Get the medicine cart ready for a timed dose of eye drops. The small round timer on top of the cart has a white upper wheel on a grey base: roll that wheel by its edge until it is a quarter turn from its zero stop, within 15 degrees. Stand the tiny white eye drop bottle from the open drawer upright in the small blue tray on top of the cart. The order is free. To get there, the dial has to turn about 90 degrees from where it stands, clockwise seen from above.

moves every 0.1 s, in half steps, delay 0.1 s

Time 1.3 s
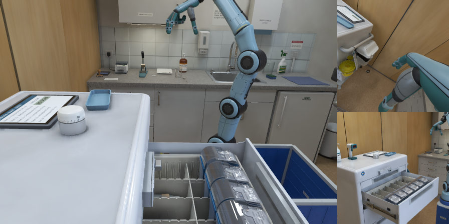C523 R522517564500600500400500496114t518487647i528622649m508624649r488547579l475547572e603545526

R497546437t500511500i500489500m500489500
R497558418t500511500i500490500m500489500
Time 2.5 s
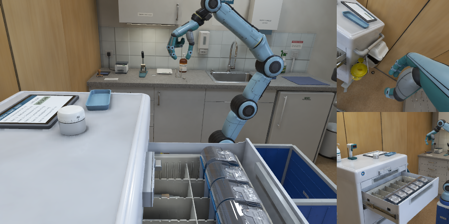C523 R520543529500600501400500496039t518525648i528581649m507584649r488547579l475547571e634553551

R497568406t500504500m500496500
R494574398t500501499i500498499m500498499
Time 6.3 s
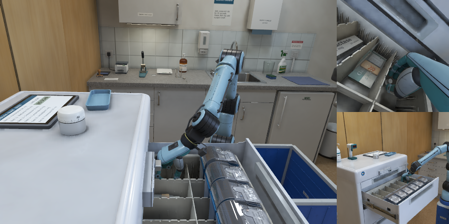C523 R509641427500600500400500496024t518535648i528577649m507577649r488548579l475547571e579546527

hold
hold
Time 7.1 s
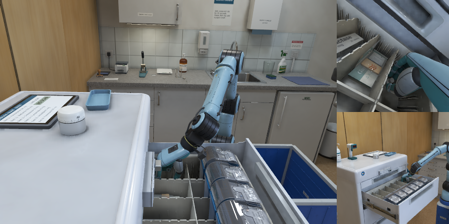C523 R509643427500600500400500496017t518538648i529573649m507574649r488548579l475547571e579546526

Ri500495500m500495500
Rt499504500i500495500m500495500
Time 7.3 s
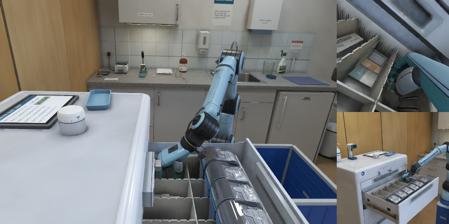C523 R509643427500600500400500496012t518541648i529571649m507571649r488548579l475547571e579546526

Rt499500500m500495500
Rt500503499i499498499m500499499
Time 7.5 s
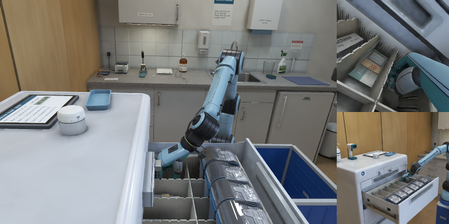C523 R509643427500600500400500496009t518542648i529568650m507568649r488548579l475547571e579546526

Rt501508498i499498499m500499499r500500498l500500499
Rt501511497i499498499m500499498r500500496l500500497
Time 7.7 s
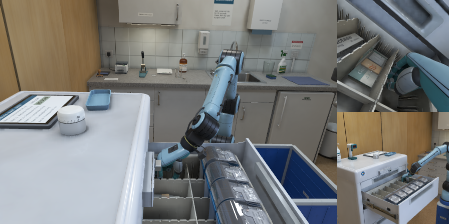C523 R509643427500600500400500496008t518541649i529567650m507567650r488548579l475547571e579546526

Rt501509497i499497499m500497498l501500497
Ri499495498m500495498r500500496l501501497
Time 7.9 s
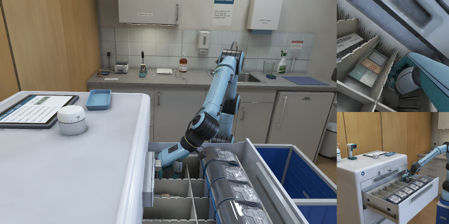C523 R509643427500600500400500496007t518543648i528568649m507568649r488548577l475547570e579546526

Ri499494498r500500497l501501497
Rt501508498r500500497
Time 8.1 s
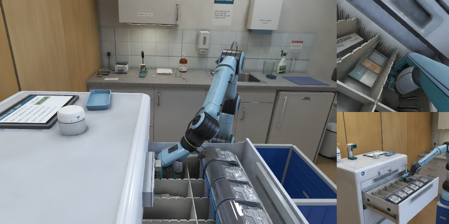C523 R509643427500600500400500496006t518544648i528568649m507568649r488548575l475547568e579546526

Rr500501497l500500497
Rr500501497l500500497
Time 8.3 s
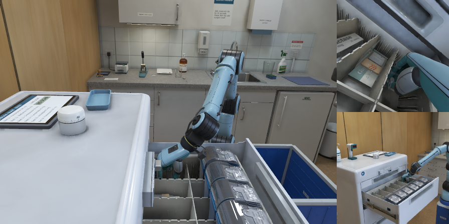C523 R509643427500600500400500496006t518543648i528567649m508567649r488548573l475548566e579546526

Rr500501497
Rt500510497r500501497l500501497
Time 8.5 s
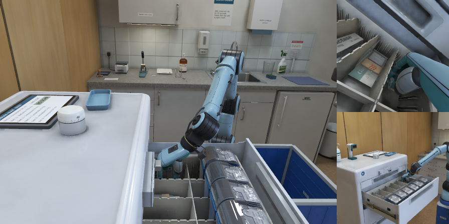C523 R509643427500600500400500496006t518543648i529567649m508567649r488549571l475548564e579546526

R500488500r500501497
R502472499
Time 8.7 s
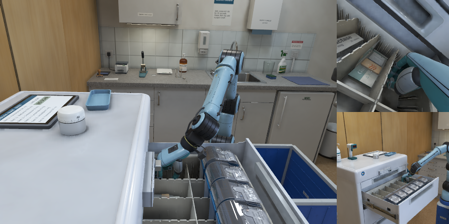C523 R509643427500600500400500496006t518543648i529567649m508567649r488549569l475548563e579546526

R504440500t501510497r499501498l500501499
R510410501
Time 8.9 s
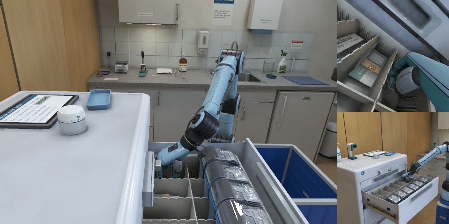C523 R509642427500600500400500496006t518543648i529567649m508567649r489550568l474549561e579546526

R518382503t501511497r499502499
R523366503
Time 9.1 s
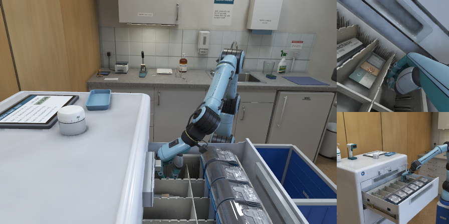C523 R509636427500600500400500496006t518543648i529567649m508567649r488550567l474549561e580546528

R522356505500496500500m499495498
R520354509500492500500i499494498
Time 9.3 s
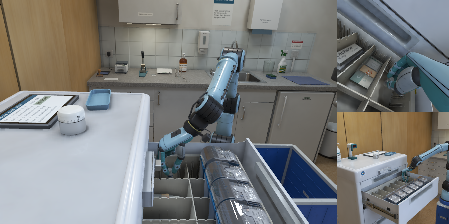C523 R511625427500600500400500496006t518544648i529568649m508567649r488551567l474550561e581545532

R516352511500490500500
R513352513502488499500
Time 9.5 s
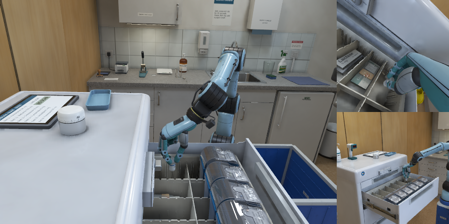C523 R513613428500600500400500495005t518544648i529568649m507567649r488551567l474550561e583544535

R510354513502486499500
R509354515502482499500
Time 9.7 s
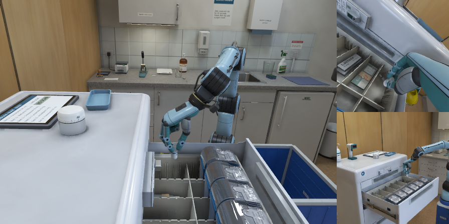C523 R514601429500600500400500491005t518544648i529567649m507567649r488551567l474550561e584544537

R508354516500478500500
R506352517500474500500
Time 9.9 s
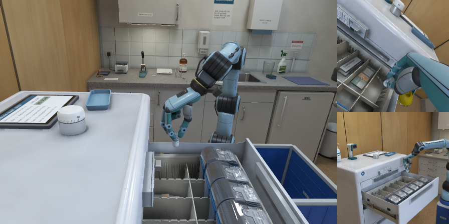C523 R515589430500600500401500487005t518544648i529567649m507567649r488551567l474550561e584543539

R503352517499468498500
R499354517499462498500
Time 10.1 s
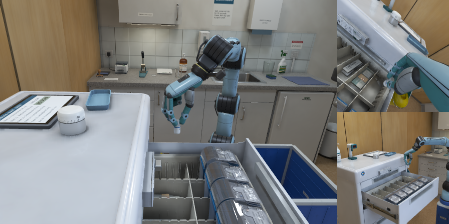C523 R515577432500600500402500480005t518544648i529567649m507567649r488551567l474550561e585543540

R480362517500456500500
R458374516500452500500
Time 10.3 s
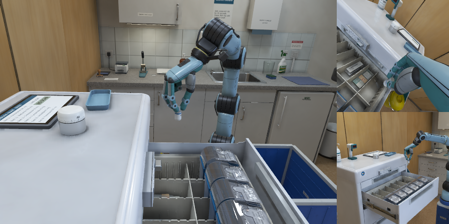C523 R515564433500600500405500470005t518544648i529567649m507567649r488551567l474550561e585543540

R421404513500454500500
R390436511498458501500
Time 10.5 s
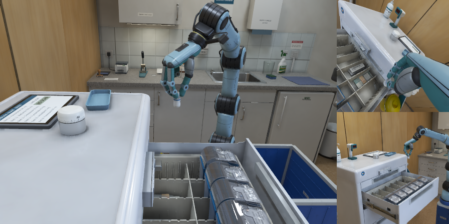C523 R513553434501600500409501458005t518544648i529567649m507567649r488551567l474550561e584543538

R366468507498464501500
R356488506498468501500
